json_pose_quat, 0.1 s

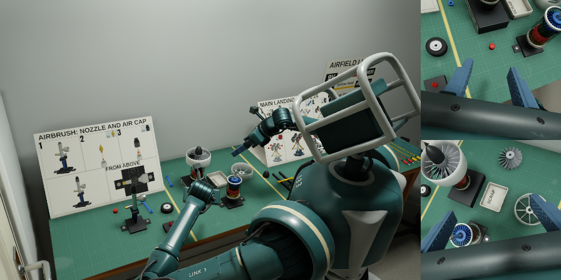R 488 -207 206, 62 16 -77, 26 -97 0, 110. L 441 54 125, 45 -54 -71, -76 -65 0, 52. Base. Camera -145 720 885, 56 -65 -51, -73 -68 7
{"right": {"position": [0.488, -0.207, 0.206], "rotation": [0.044, -0.932, -0.121, -0.339], "gripper": 0.110}, "left": {"position": [0.441, 0.054, 0.125], "rotation": [0.161, 0.839, -0.388, 0.346], "gripper": 0.052}, "base": [0.000, 0.000, 0.000]}

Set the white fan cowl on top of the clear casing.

{"right": {"position": [0.496, -0.239, 0.165], "rotation": [0.027, -0.936, -0.086, -0.340]}}
